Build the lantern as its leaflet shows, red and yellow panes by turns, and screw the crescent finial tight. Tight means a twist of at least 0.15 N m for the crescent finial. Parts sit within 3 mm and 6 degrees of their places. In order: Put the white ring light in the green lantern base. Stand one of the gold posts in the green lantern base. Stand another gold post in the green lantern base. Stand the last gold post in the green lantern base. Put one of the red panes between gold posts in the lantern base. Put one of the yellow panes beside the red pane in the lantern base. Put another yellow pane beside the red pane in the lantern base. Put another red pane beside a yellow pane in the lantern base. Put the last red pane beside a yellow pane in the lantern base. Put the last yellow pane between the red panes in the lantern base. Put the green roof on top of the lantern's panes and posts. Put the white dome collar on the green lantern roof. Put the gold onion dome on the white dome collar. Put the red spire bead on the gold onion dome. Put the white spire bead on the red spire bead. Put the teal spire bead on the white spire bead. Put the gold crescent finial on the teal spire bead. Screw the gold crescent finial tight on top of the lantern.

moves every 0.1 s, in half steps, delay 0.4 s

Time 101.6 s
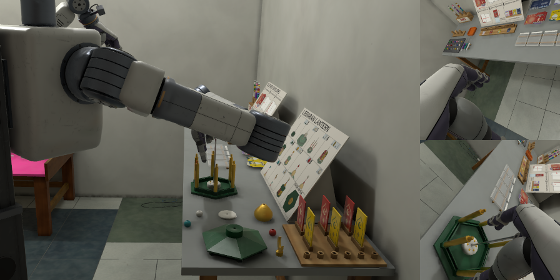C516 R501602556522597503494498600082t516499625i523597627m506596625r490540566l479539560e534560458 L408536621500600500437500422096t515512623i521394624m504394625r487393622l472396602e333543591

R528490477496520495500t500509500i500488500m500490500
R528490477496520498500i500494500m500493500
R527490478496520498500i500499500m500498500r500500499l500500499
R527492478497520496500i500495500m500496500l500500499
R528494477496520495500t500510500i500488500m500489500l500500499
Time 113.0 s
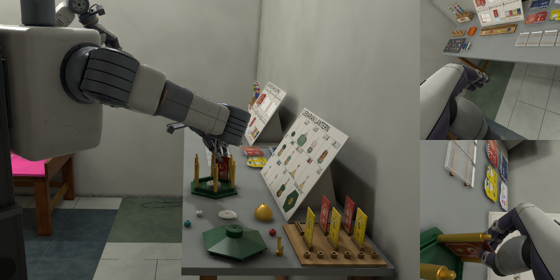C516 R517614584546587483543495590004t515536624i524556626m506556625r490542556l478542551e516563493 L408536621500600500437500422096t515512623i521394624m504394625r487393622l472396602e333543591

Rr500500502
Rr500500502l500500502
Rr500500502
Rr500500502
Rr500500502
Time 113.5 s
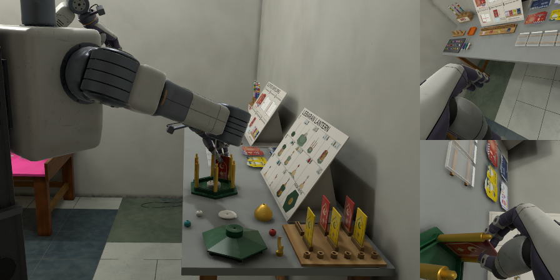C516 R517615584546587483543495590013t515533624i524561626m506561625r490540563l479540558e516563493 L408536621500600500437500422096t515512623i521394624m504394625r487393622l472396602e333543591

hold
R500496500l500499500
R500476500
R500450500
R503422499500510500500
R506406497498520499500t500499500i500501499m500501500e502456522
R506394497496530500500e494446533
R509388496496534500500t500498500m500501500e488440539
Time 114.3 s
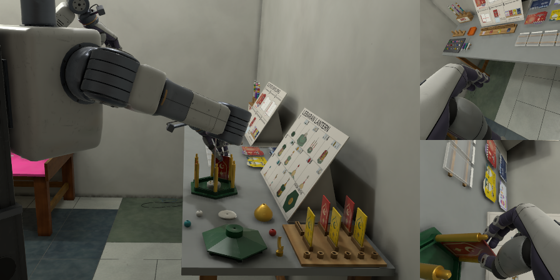C516 R517612584546587483543495590013t515533624i524561626m506561625r490540566l478539559e516562493 L408536621500600500437500422096t515512623i521394624m504394625r487393622l472396602e333543591

R510388494494536499500m500501500e484440539
R513396489494536499500i500501500e484442534
R517420482496532500500
R523446469496526498500
R532474449496524498500e523472483
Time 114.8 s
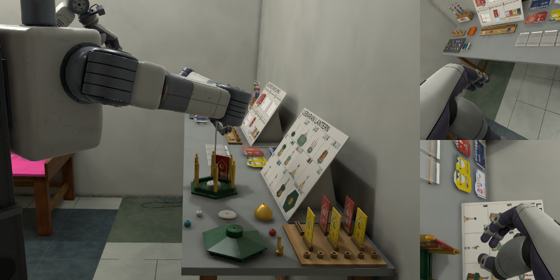C516 R518586582541587472562497579015t515532624i524562625m506562625r490540566l478539559e516551499 L408536621500600500437500422096t515512623i521394624m504394625r487393622l472396602e333543591

R540498430496522500500e539480462
R548514415496522500500e548496444
R553524406496522500500e552494433
R554528400497522501500e554476429
R555526402498522499500e551470423
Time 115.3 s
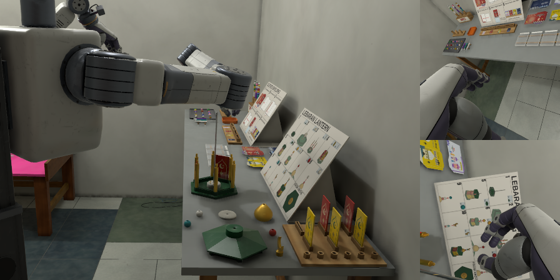C516 R524571573533585459580498561016t515531624i524563625m506563625r490540566l478539559e516541502 L408536621500600500437500422096t515512623i521394624m504394625r487393622l472396602e333544591

R553528401496524500500e543480423
R553526401496524500500e536482429
R553526401496524500500e533484427
R555524402497522501500e528476427
R555528402497522501500e525466425 Le500498500
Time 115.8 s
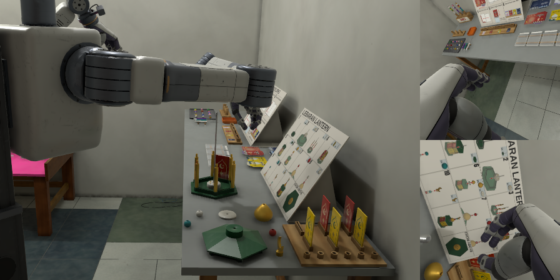C516 R537577549525584452589499545016t515531624i524563625m506563625r490540566l478539559e529536485 L408536621500600500437500422096t515512623i521394624m504394625r487393622l472396602e333543591

R553530401497520501500e518458428
R551534400496518498500e514458428
R549538404498516499500e511482429
R548544403497514501500e509504423
R547548405497512501500
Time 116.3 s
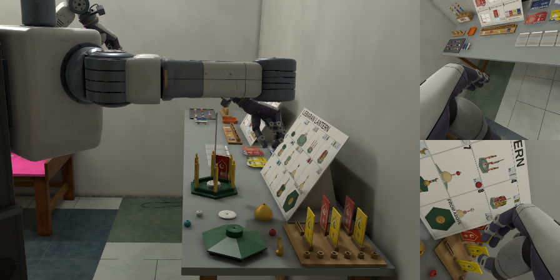C516 R550584523514583445597500526016t515531624i524563625m506563625r490540566l478539559e538531465 L408536621500600500437500422096t515512623i521394624m504394625r487393622l472396602e333543591

R545550404498510499500
R544548406500510500500
R542546409500510500500
R538544421498508499500
R526544443498506499500e496508469
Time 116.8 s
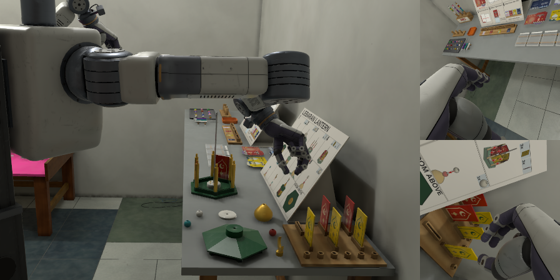C516 R562595498507581442599500513016t515531624i524563625m506563625r490540566l478539559e540527446 L408536621500600500437500422096t515512623i521394624m504394625r487393622l472396602e333543591

R515540467
R506524489
hold
hold
hold
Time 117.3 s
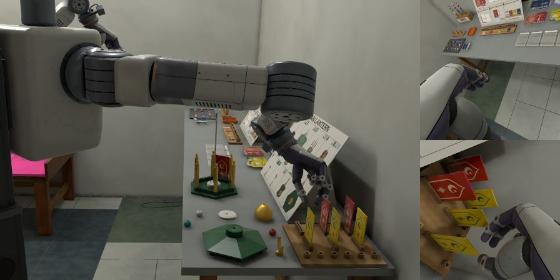C516 R571606479503581441600500506016t515531624i524563625m506563625r490540566l478539559e539532430 L408536620500600500437500422096t515512623i521394624m504394625r487393622l472396602e333543591

R499512502t501501500i500501500
R500524504t501500500
R500530504t501505499i499499500m500498499r500500499
R501526503t500501500i500498500m500499500r500501500
R500518500t500504499i500499500m500498499
Rt500508498i500497499m500496499r500501498l501501498
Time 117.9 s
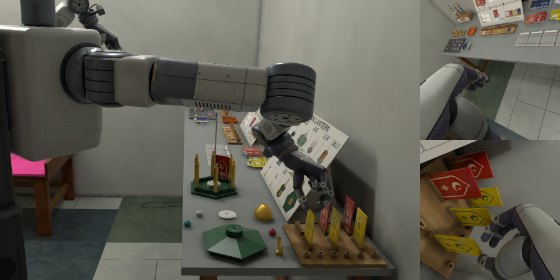C516 R571610478504581441600500506016t515531624i524563625m506563625r490540566l478539559e539533430 L408536621500600500437500422096t515512623i521394624m504394625r487393622l472396602e333543591

Rt499500500i500501500m500500501r500500501l501500500
Rt500502499i500499500m500499500r500500499l500500499
Rt500499502i500498501m500497501r500499501l500500501
Rl500500501
Rt500501501i500497500m500496500r500500501
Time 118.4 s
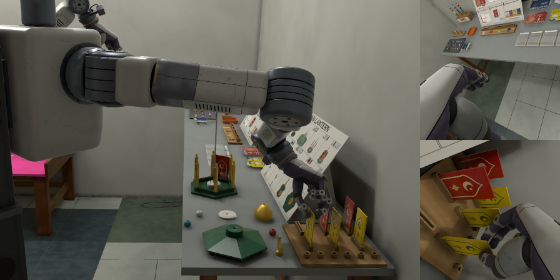C516 R571615479504581441600500506007t515538623i524561624m506559624r490541565l479539558e540535432 L408536621500600500437500422096t515512623i521394624m504394625r487393622l472396602e333543591

Rt500504500i500495500m500495500
Rt500505500m500495500
Ri500496500m500495500
Rt500499500i500495500m500501500
Rt500506498i500499499m500497498
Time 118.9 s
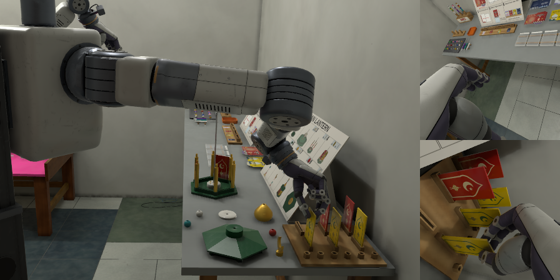C516 R571615479504581441600500506005t515537624i524558625m506556625r490540566l479539560e540535432 L408536621500600500437500422096t515512623i521394624m504394625r487393622l472396602e333543591

Rt501513496i499497498m499495497r500500498l500500498
Rt502519493i498495497m499491496r500500497l501500497
Rt502519492i498493497m499490495
Rt502518493r500500497l501501497
Rr500500497
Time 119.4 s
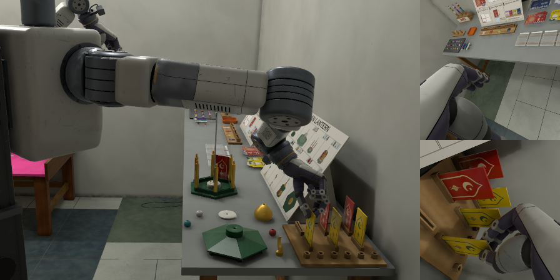C516 R571615479504581441600500506000t515539625i524554625m506554625r490540566l479539560e540535432 L408536621500600500437500422096t515512623i521394624m504394625r487393622l472396602e333543591

R500490500l500500498
R500474500r500500497l500500498
R499466506
R495470518r500501497l500501498
R488476539
R482476567
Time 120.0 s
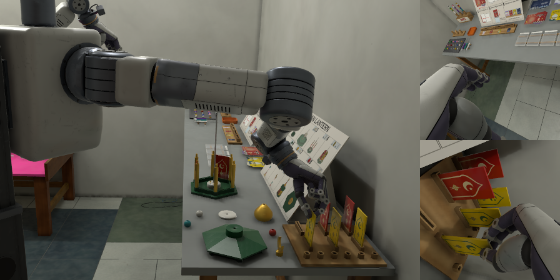C516 R571614479504581441600500506000t515541624i523554625m506554626r490540561l479540555e540535432 L408536621500600500437500422096t515512623i521394624m504394625r487393622l472396602e333543591

R477474590r499501498l500501498e505492580
R473472601e501492596
R470470607e495492602
R470472607r500502499e489498601
R468474606e484496598
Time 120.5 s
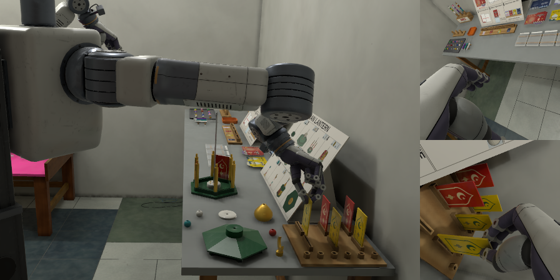C516 R570607484504581441600500506000t515541624i523554625m506553625r491541558l479540553e540533437 L408536620500600500437500422096t515512623i521394624m504394625r487393622l472396602e333543591

R466478606500498500500
R464484605
R460490604
R458492604
R458494604e448506597
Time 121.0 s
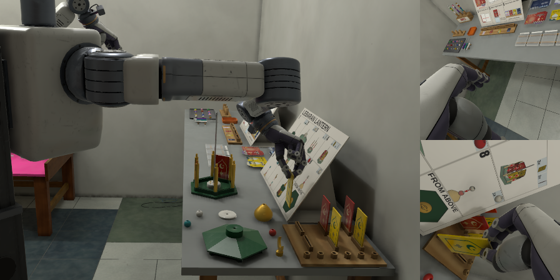C516 R563600510503581441600500506000t515541624i523554625m506553625r490543556l478541551e538531461 L408536621499600500437500422096t515512623i521394624m504394625r487393622l472396602e333543591

R455496605e438504598
R451502603
R443510599
R438520589
R436528581501498498500
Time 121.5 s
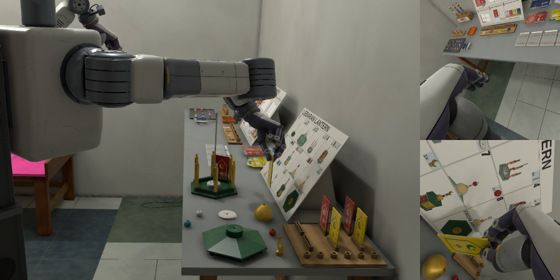C516 R553597537504581441600500507000t515541624i523554625m506553625r490543556l478541551e528533487 L408536621499600500437500422096t515512623i521394624m504394625r487393622l472396602e333543591

R439534572
R451536553
R469538529e439542529
R484532512e465534511
hold
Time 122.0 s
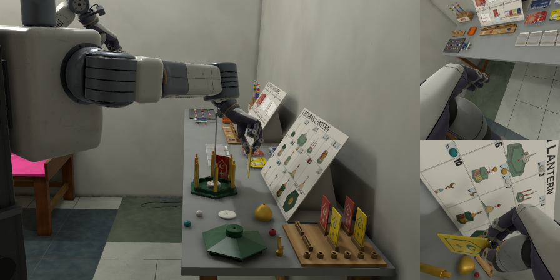C516 R539599562503581441600501507000t515541624i523554625m506553625r490543556l478541551e508539510 L408536621499600500437500422096t515512623i521394624m504394625r487393622l472396602e333543591

R502504501
hold
hold
R487502502500492500500
R477502501500488500500
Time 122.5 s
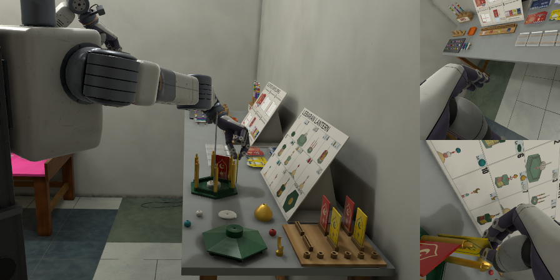C516 R529608571504581441600500507000t515541624i523554625m506553625r490543556l478541551e493548518 L408536621500600500437500422096t515512623i521394624m504394625r487393622l472396602e333543591

R478506499500490500500
R488510498
R494510499
hold
hold
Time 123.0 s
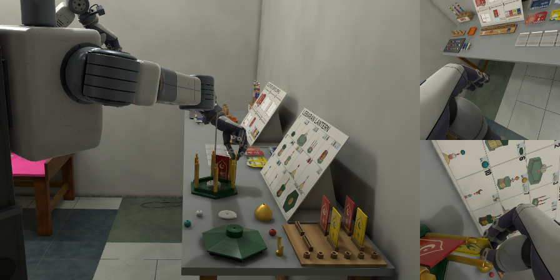C516 R527608572507581441599500512000t515541624i523554625m506553625r490543556l478541551e495547516 L408536621500600500437500422096t515512623i521394624m504394625r487393622l472396602e333543591

hold
Rt501517493
R500502500498500499500
R500504500
R498506499
R498508499
R500510500
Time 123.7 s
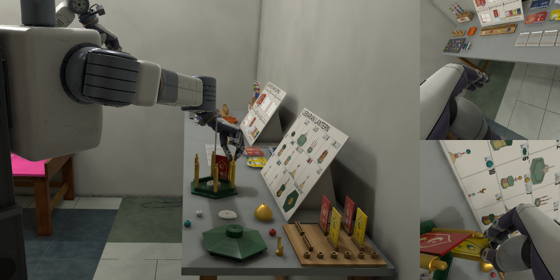C516 R525610571508581442599500514000t515541624i523554625m506553625r490543556l478541551e496548516 L408536621500600500437500422096t515512623i521394624m504394625r487393622l472396602e333543591

R500510500
R500510500
R500510500
R500510500
R500508500
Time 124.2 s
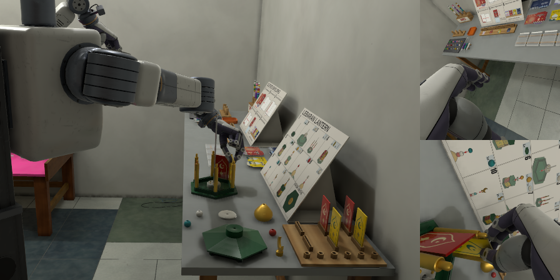C516 R525612571509580441599499514000t515541624i523554625m506553625r490543556l478541551e495549516 L408536621500600500437500422096t515512623i521394624m504394625r487393622l472396602e333543591

R500506500
hold
hold
hold
Rt500509497i499496499m500495498
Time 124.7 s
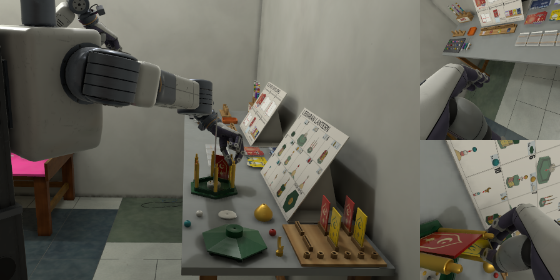C516 R525614571509580441599499514000t515541624i523554625m506553625r490543556l478541551e493551517 L408536621500600500437500422096t515512623i521394624m504394625r487393622l472396602e333543591

Rt499500500i500499500m500499500
Rt500498500i500502500m500502500
Rt500496500i500504500m500504500
Rt500494500i500507500m500508500r500499502l500499501
Rt500494500i500506500m500506500r500496504l500498505
Rt500496500i500502500r500499505
Rr500499503
Rr500501504
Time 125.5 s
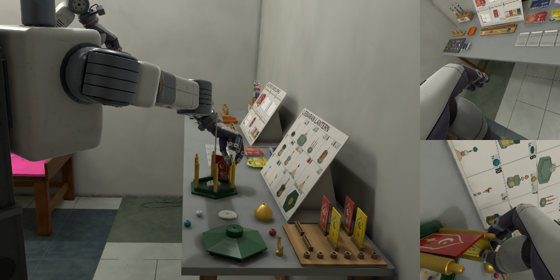C516 R525614571509580441599499514002t515538625i523556625m506555626r490543556l478541551e493551517 L408536621500600500437500422096t515512623i521394624m504394625r487393622l472396602e333543591

Rl501500502
Rr500501503
Rr500500502
Rl500500502
Rr500499501
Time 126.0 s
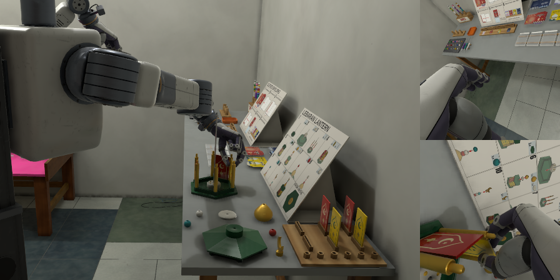C516 R525614571509580441599499514013t515533625i523561625m506561626r490541561l478539556e493551517 L408536621500600500437500422096t515512623i521394624m504394625r487393622l472396602e333543591

Rr500499501l500500502
R500496500r500499501
R500476500
R503454499i500501501r500500501
R514438491
R526436482500502500500t500499500i500501500m500501500
R544428469
